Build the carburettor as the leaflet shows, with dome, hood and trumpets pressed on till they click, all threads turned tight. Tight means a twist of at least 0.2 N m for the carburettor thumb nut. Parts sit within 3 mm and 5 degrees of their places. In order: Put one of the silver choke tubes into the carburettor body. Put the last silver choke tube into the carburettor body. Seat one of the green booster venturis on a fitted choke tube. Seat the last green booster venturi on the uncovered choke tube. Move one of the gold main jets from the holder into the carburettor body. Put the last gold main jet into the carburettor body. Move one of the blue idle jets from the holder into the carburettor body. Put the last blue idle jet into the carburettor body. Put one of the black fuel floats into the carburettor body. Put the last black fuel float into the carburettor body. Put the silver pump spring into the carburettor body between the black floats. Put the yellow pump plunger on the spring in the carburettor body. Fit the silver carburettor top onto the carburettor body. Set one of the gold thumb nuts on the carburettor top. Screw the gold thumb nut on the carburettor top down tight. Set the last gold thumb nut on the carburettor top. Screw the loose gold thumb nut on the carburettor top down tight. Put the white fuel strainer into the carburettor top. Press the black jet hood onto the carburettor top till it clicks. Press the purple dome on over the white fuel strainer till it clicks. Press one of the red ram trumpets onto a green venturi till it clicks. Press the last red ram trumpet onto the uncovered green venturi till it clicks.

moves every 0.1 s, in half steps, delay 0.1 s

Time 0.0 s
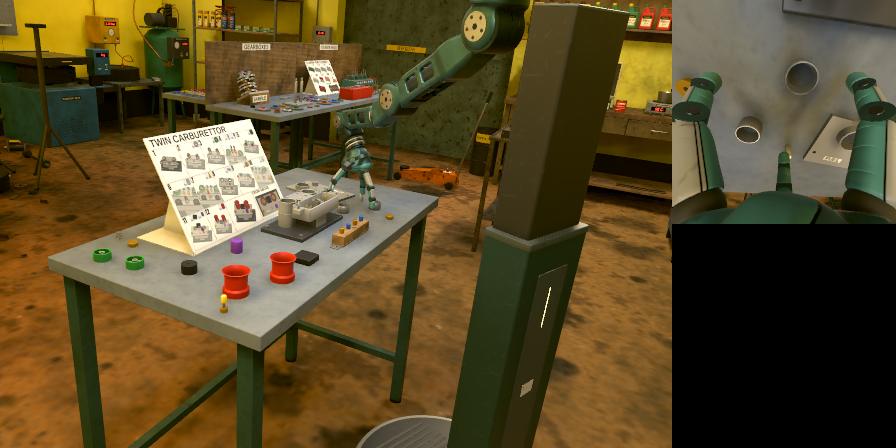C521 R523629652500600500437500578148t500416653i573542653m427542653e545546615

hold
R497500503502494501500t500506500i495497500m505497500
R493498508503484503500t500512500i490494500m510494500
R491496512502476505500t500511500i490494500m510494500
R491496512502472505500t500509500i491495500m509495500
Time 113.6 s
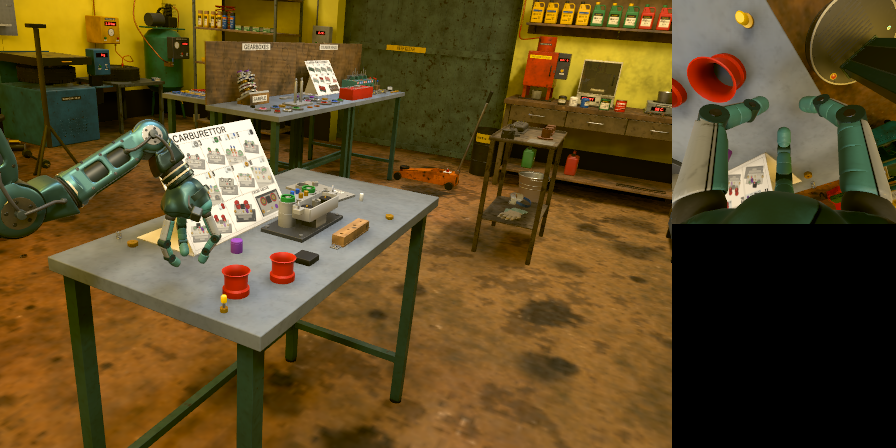C521 R425617502500600500400500502042t500471653i525515652m475515652e368579454

R505500498 B486499527
B494499511
R508502495
hold
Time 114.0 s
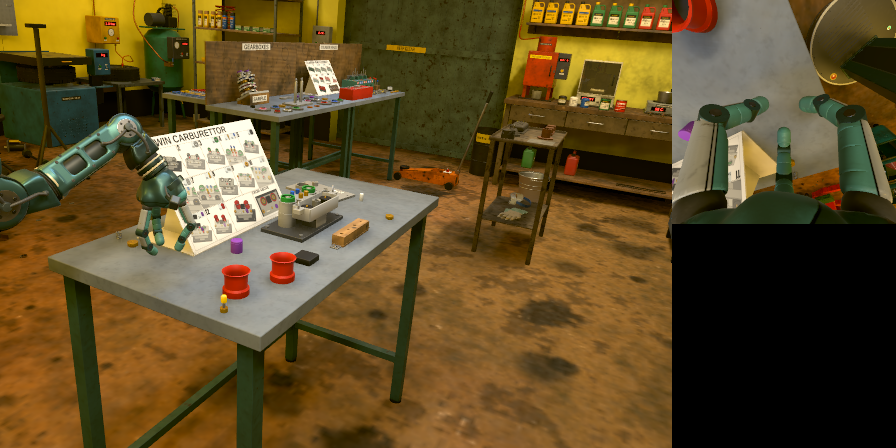C521 R416617509500600500400500495042t500471653i525515652m475515652e363579456

hold
hold
hold
R479500511t500502499i498499499m502499499 B500500500
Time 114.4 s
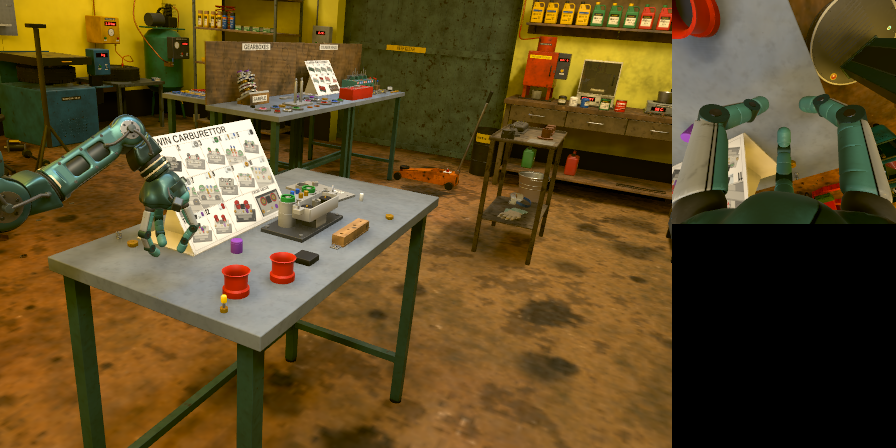C521 R417617509500600500400500496042t500471653i525515652m475515652e363579456

R461502524500498500500t500505498i494496498m506497498
R439504538500494500500t500501500i499499500m501499500
R421506548500494500500t500503499i496498499m504498499
R410506554500494500500t500499501i502501501m498501501
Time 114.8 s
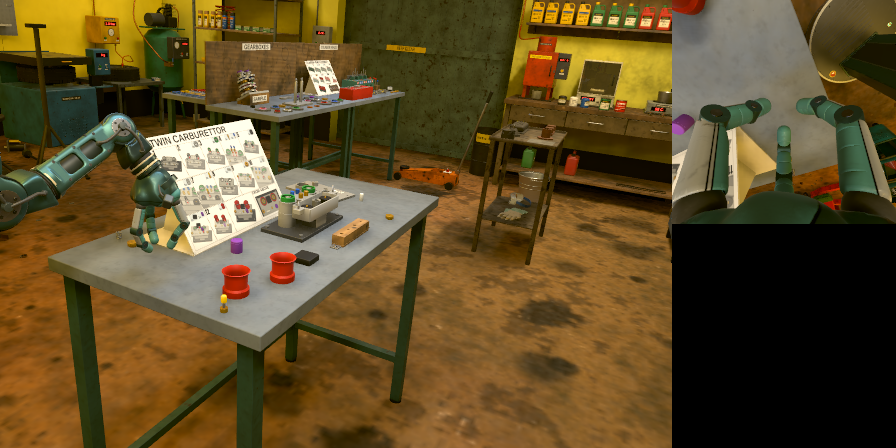C521 R408618515500600500400500493036t500473652i522513651m478513651e360580458

R409504556500494500500t500499501
R412504555499494502500
R412504555501494503500
R412506555501494503500
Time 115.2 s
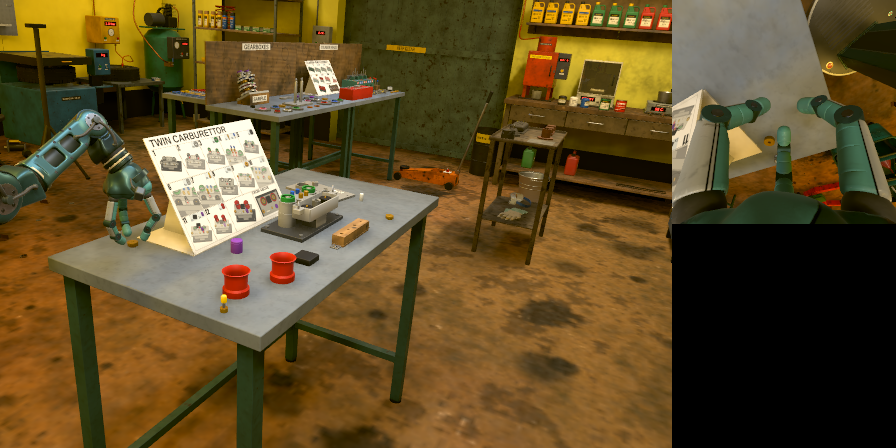C521 R389619526501600499401501489038t500472653i523514652m476514652e356578463

R412506555500494500500
R412504555500496500500
R417506559499496502500
R442518570499500502500
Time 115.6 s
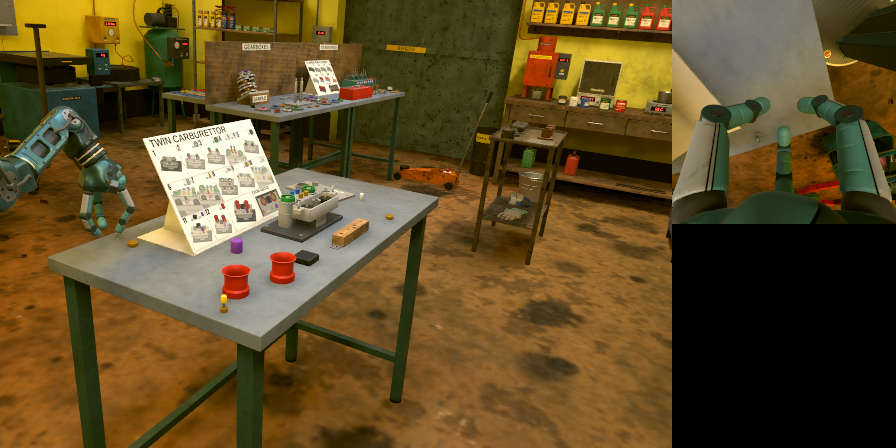C521 R372620537501600500401501486038t500472653i524514652m476514652e352576470

R472528581502506501500
R503532586502512501500
R520534586502512501500
R525526571502508501500
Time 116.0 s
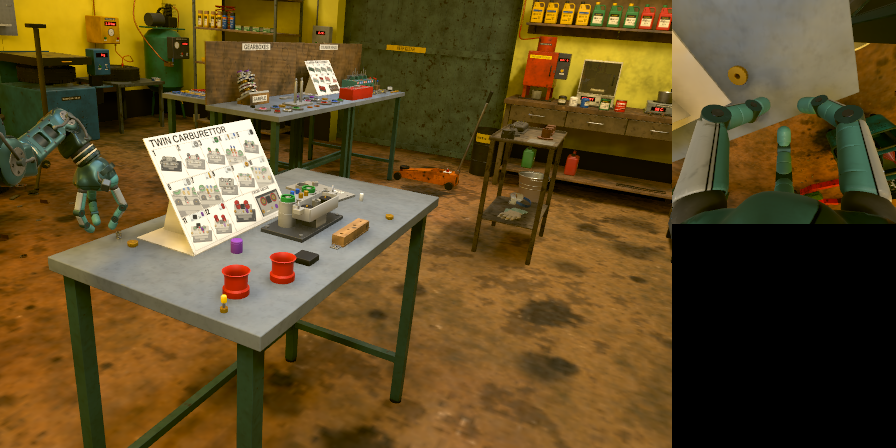C521 R365626555500600500400500490038t500472653i524514652m476514652e350565490

R519518552500504500500
R511508528500502500500
hold
hold
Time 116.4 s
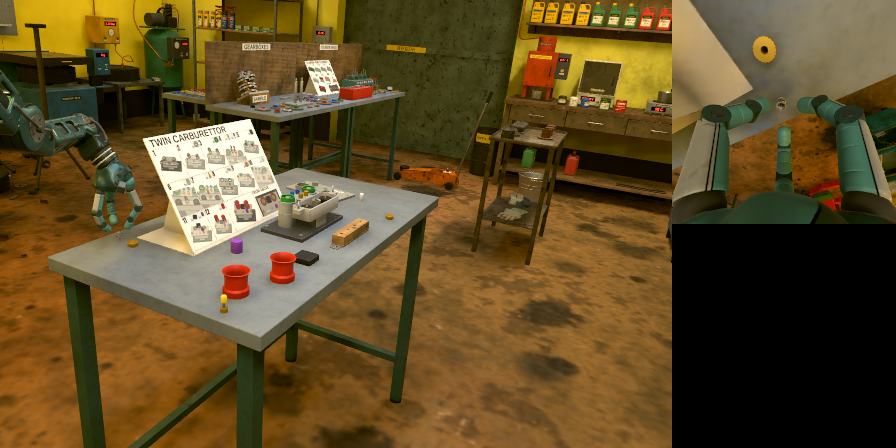C521 R369629565500600499400500493038t500472653i524514652m476514652e351557499

hold
hold
hold
R504510499t500505500i496498501m503498501
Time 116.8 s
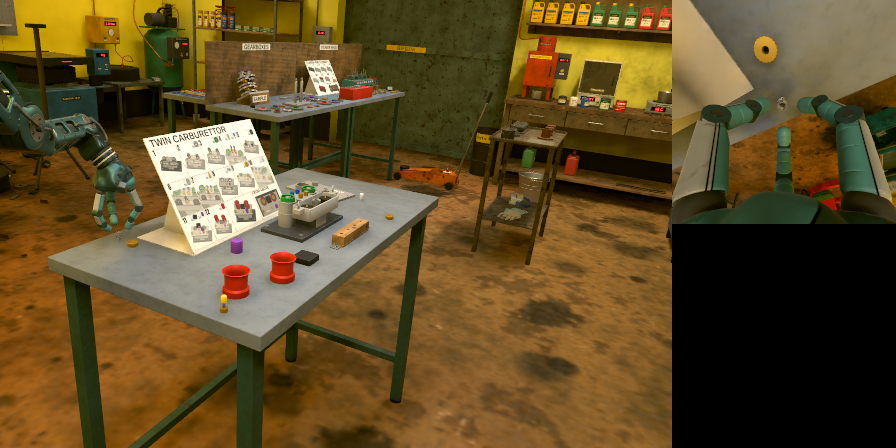C521 R369629564500600500400500493038t500472653i524514652m476514652e351557499

R506520500
R504524499t500505500i496498500m504498500
R502522501t500505500i495497500m505497500
R500514500t500505500i495497500m505497500
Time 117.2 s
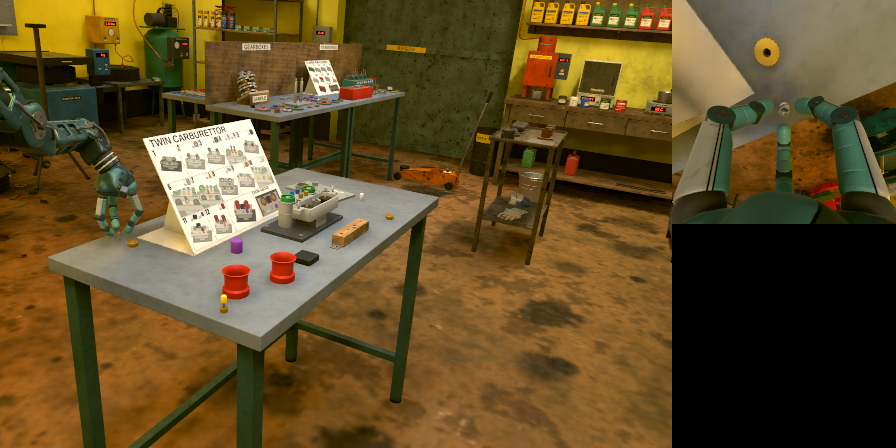C521 R370632564500600500400500493030t500477653i520512653m479512653e352556500

Rt500505500i495497500m505497500
R500500500t500505500i495497500m505497500
Rt500505500i495497500m505497500
Rt500505500i495497500m505497500
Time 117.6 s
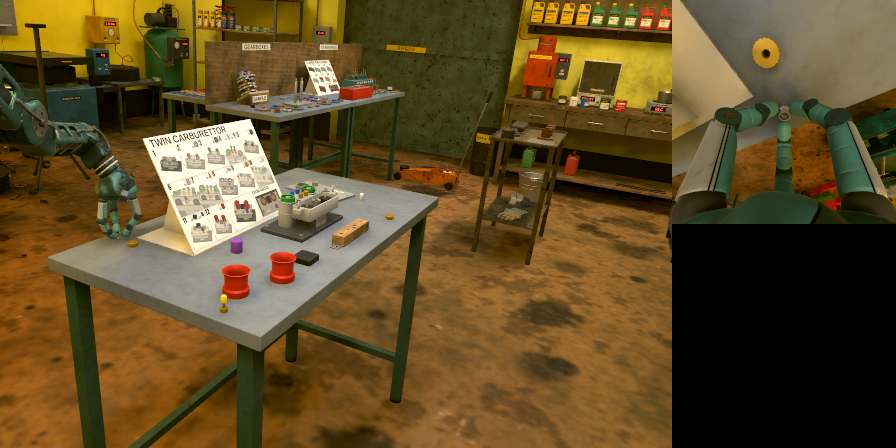C521 R370634565500600500400500493016t500484653i514508653m485508653e352555501

Rt500505500i494497500m505497500
R501498498t500502499i496497498m504498498
R499482496t500505496i492495494m508495494
R495464490t500509495i488493492m512493492
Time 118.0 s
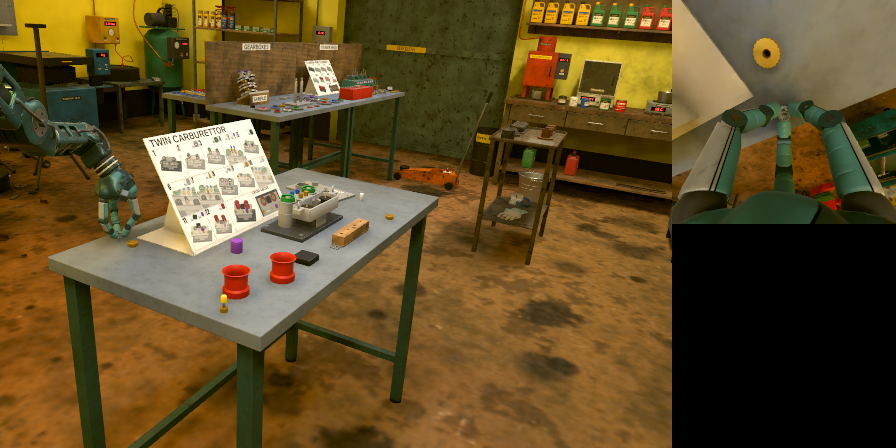C521 R370634564500600500400500493011t500486653i512507654m487507654e352556500

R486460467502498501500t500509495
R478466439500496500500
R474472420500490500500
R473474418500486500500
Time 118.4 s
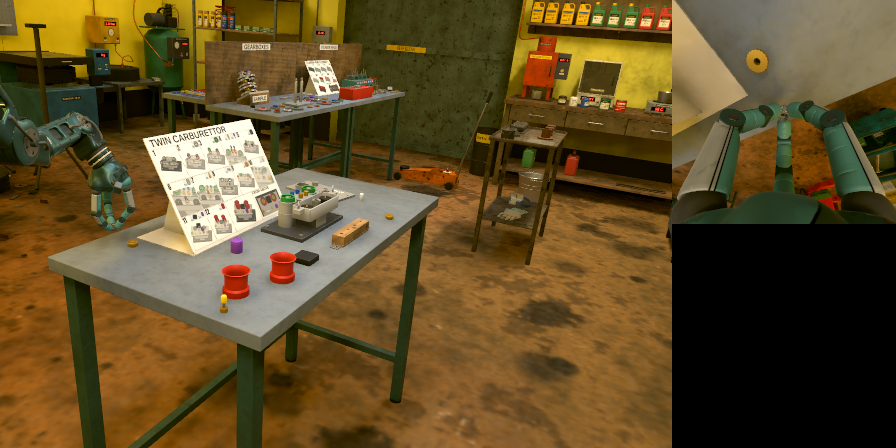C521 R367627558500600500400500492010t500487652i511507653m488507652e351565490

R479480430497488501500
R487486448497492501500
R506490466
R529492472
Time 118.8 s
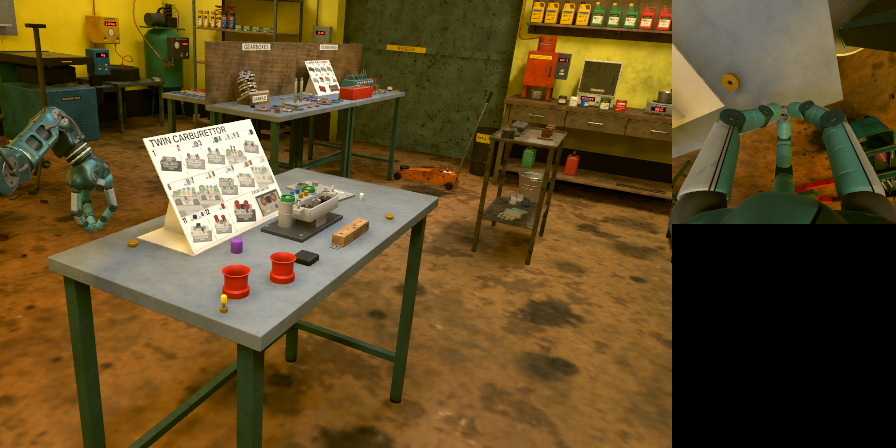C521 R363622543500600500401500484010t500487652i511507653m488507652e349574474

R555490467
R573490457500502500500
R582486449500504500500
R586486446
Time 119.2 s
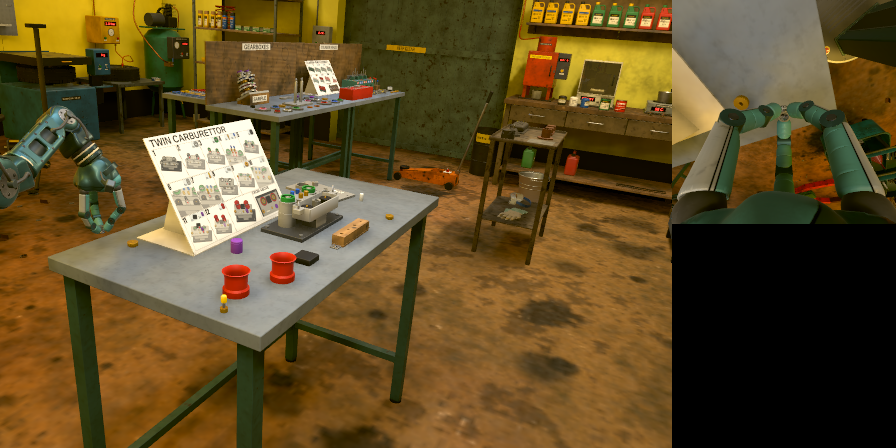C521 R373620537500600500401500484010t500487652i511507653m488507652e353577469

R588486447501504498500
R587486449501504498500
R587486449498504499500
R587488449498504499500
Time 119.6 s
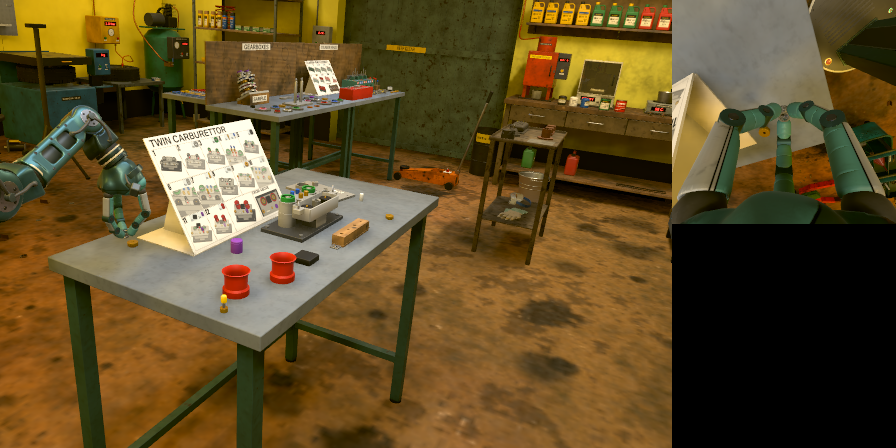C521 R393617524500600501401500487010t500487652i511507653m488507652e359579461

R587488449
R587488449501502498500
R584488450501504498500
R577488453
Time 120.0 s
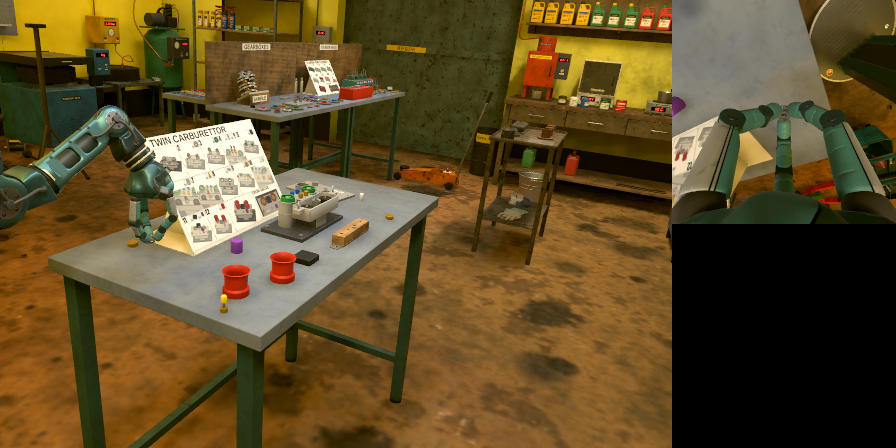C521 R411614513500600500401500489010t500487652i511507653m488507652e363579457

R560490464498502499500
R541494476498502499500
R521496489
hold
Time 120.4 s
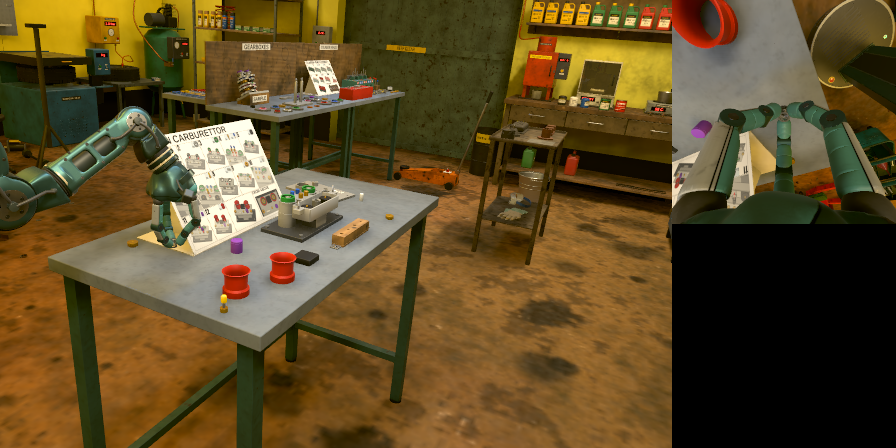C521 R422613507500600500400500491010t500487652i511507653m488507652e366579457

R500500500
hold
B501500499
B506500492
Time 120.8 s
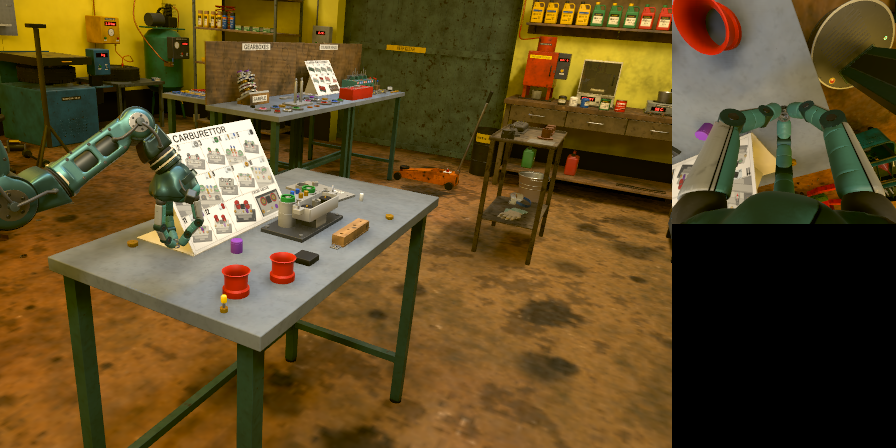C521 R423612506500600500400500491010t500487652i511507653m488507652e367579457

B516500478
R503500497 B528499461
B539498447
B547497437
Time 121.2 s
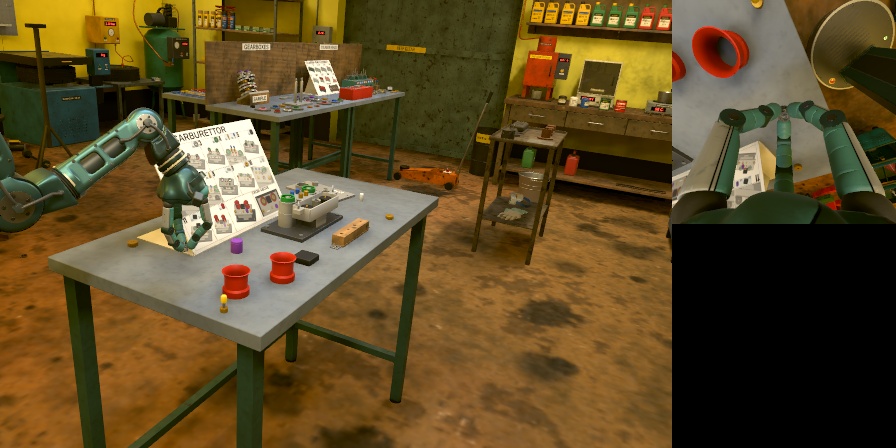C521 R435612497501600500400501499010t500487652i511507653m488507652e378579451

R508502495 B552497431
B554497428
B554497428
B550497431
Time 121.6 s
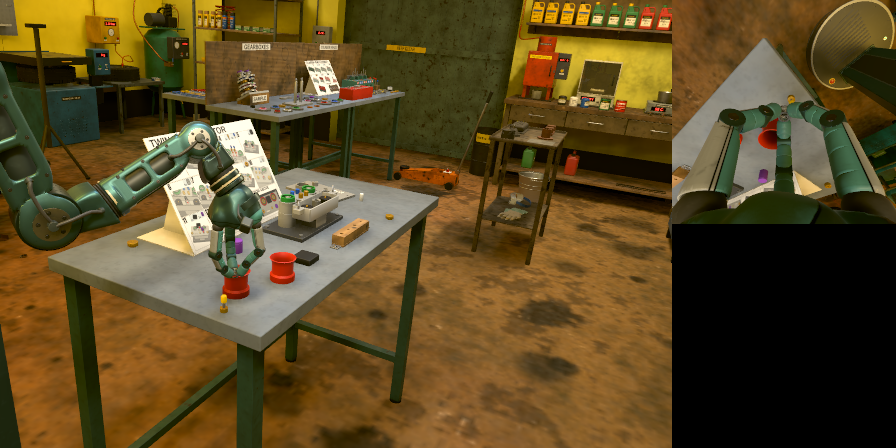C521 R463613473500600500401500517010t500487652i511507653m488507652e395579440

B544497439
B535498452
B525499468
R494498504 B513499484
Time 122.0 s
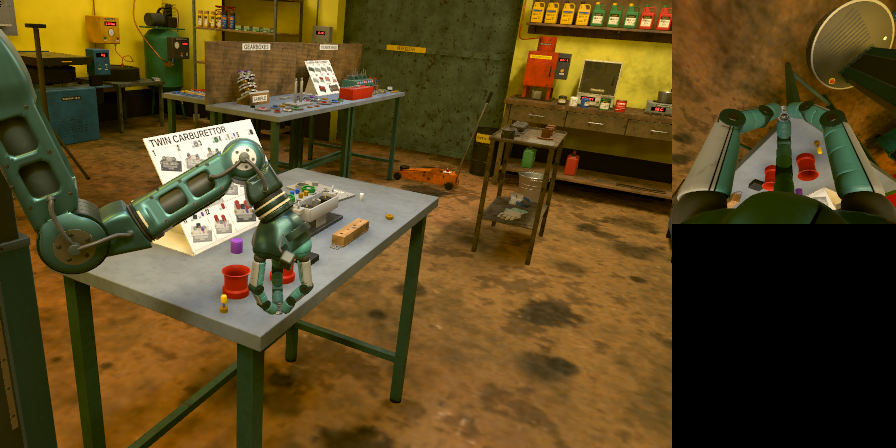C521 R486613441499600500406499535010t500487652i511507653m488507652e414579421

R493498508 B507499497
B510500508
B521500517
B533500526
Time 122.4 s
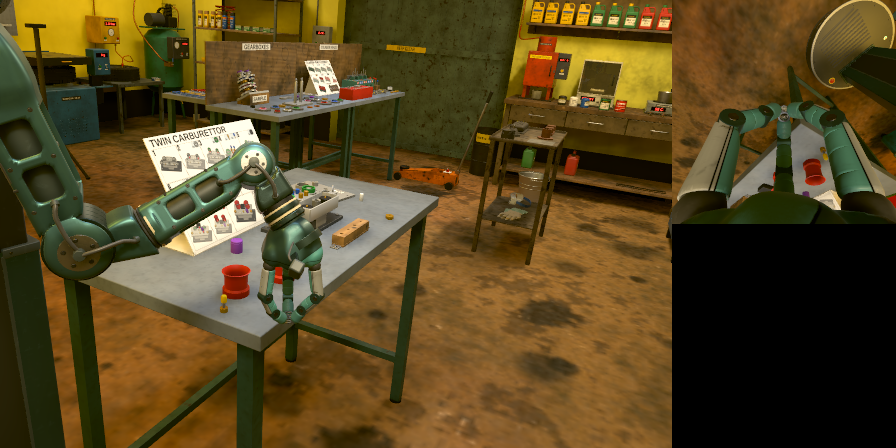C521 R488612439500600500407500536010t500487652i511507653m488507652e416579420

R511504493 B543501535
B552502544
B559502548
B565503551
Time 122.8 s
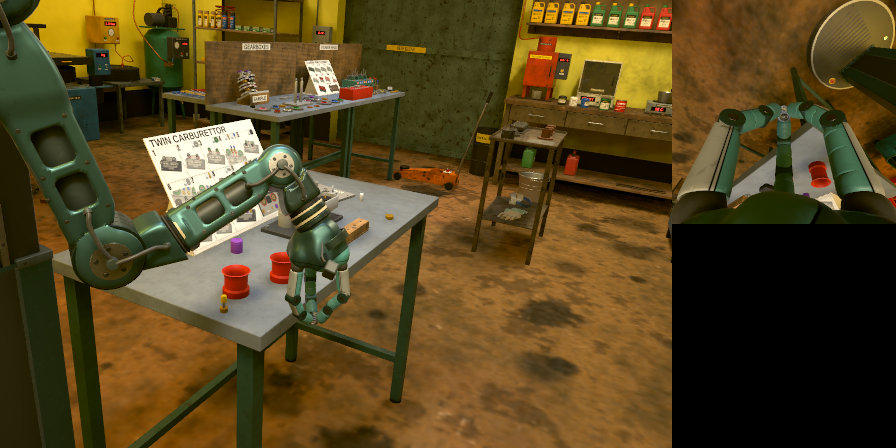C521 R502613439500600500403500526010t500487652i511507653m488507652e435579412

R499500504 B567503555
Ri489492493m510493494 B569504556
B569504555
B568504553
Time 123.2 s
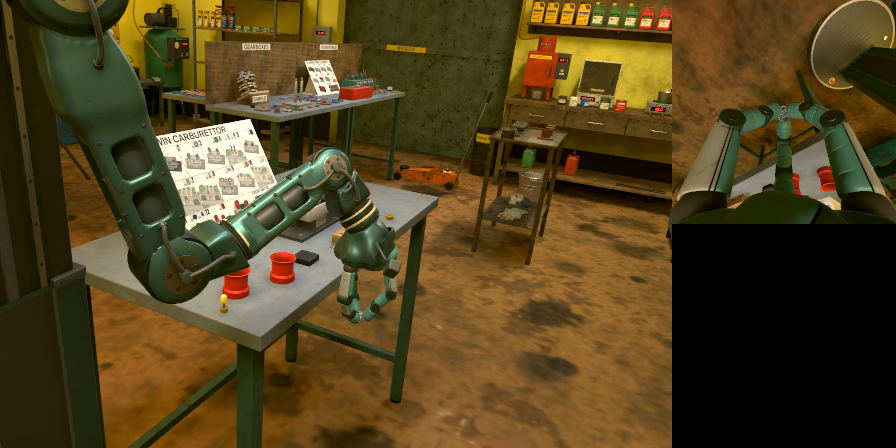C521 R522612444500600500401500511010t500487652i511506653m488507652e460579406

B563503548
B557503544
B549502539
B541502531
